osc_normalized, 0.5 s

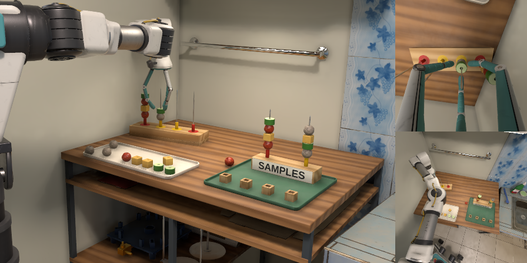R 517 -757 122, 0 0 -100, 100 1 0, 42, tips 0 -28 200, 24 14 199, -24 13 199. Base. Camera -1031 156 501, 79 -56 -26, -57 -82 2

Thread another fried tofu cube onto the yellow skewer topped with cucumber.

[-0.143, 0.013, 0.435, 0.000, 0.000, 0.000, 0.54, 0.000, 0.006, 0.000, -0.007, 0.000, 0.000, 0.000, 0.000, 0.000, 0.000, 0.000, 0.000]
